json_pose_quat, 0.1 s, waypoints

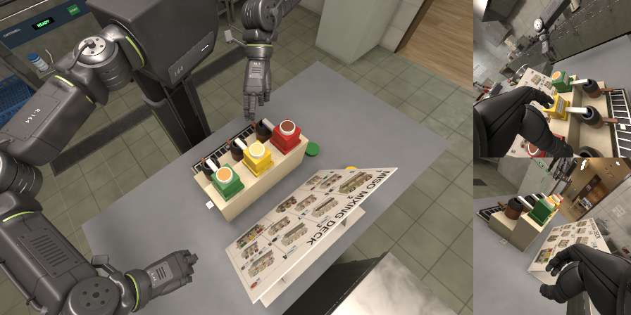R 448 -449 201, 0 1 -100, 34 94 0, 22, tips 13 22 104, 20 57 105, 6 56 105, -9 34 55, -18 33 50. L 360 -35 292, -1 -2 -100, -47 88 -1, 73, tips 13 3 105, 20 -83 106, 6 -82 106, -8 -34 55, -18 -33 50. Base. Camera 607 -358 750, -35 33 -88, 80 60 -10
{"right": {"position": [0.448, -0.449, 0.201], "rotation": [0.001, -0.174, -0.985, -0.003], "gripper": 0.022, "thumb": [0.013, 0.022, 0.104], "index": [0.020, 0.057, 0.105], "middle": [0.006, 0.056, 0.105], "ring": [-0.009, 0.034, 0.055], "little": [-0.018, 0.033, 0.050]}, "left": {"position": [0.360, -0.035, 0.292], "rotation": [0.006, 0.242, -0.970, 0.007], "gripper": 0.073, "thumb": [0.013, 0.003, 0.105], "index": [0.020, -0.083, 0.106], "middle": [0.006, -0.082, 0.106], "ring": [-0.008, -0.034, 0.055], "little": [-0.018, -0.033, 0.050]}, "base": [0.000, 0.000, 0.000]}

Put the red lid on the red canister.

{"right": {"rotation": [-0.002, -0.171, -0.985, -0.002], "little": [-0.018, 0.033, 0.049]}, "left": {"position": [0.372, 0.040, 0.251], "rotation": [0.005, 0.383, -0.924, 0.003], "gripper": 0.074, "thumb": [0.012, 0.004, 0.105]}, "base": [0.000, -0.001, 0.001]}
